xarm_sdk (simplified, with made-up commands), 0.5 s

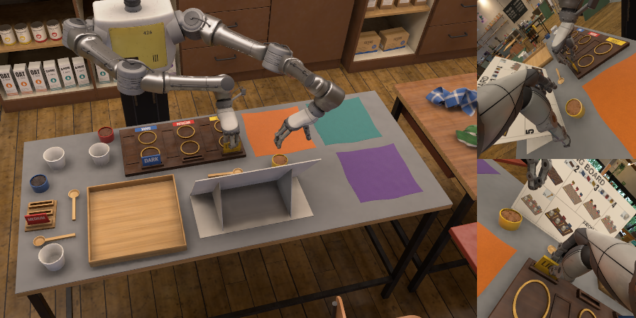R 565 287 897, 6 0 -100, 100 0 6, 1, tips 17 41 134, 26 59 136, 7 59 135, -11 46 60. L 665 493 974, 0 0 -100, 1 100 0, 104, tips 9 10 133, 25 -112 135, 6 -113 135, -11 -113 131. Base. Camera 1811 -68 2231, -64 20 -74, 26 97 3
right.set_servo_cartesian([565.0, 286.8, 896.6, 176.8, 0.0, 89.8])
right.set_gripper_position(11)
right.move_thumb(17.0, 41.1, 134.1)
right.move_index(26.0, 58.5, 135.9)
right.move_middle(6.8, 58.7, 134.8)
right.move_ring(-10.7, 46.3, 60.0)
left.set_servo_cartesian([664.8, 493.1, 973.8, 180.0, 0.0, 179.7])
left.set_gripper_position(850)
left.move_thumb(8.8, 9.9, 133.1)
left.move_index(24.9, -112.5, 134.8)
left.move_middle(6.5, -112.6, 135.3)
left.move_ring(-11.4, -113.2, 131.3)
base.move(0.0, 0.0, 0.0)

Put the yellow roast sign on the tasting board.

right.set_servo_cartesian([565.0, 287.0, 890.6, 176.8, 0.0, 89.8])
right.set_gripper_position(0)
right.move_thumb(16.0, 48.1, 132.2)
right.move_index(25.0, 54.5, 134.9)
right.move_middle(6.8, 55.7, 133.8)
right.move_ring(-10.7, 45.9, 60.2)
left.set_servo_cartesian([664.8, 493.4, 973.5, 180.0, 0.0, 179.7])
base.move(0.0, 0.2, 0.0)
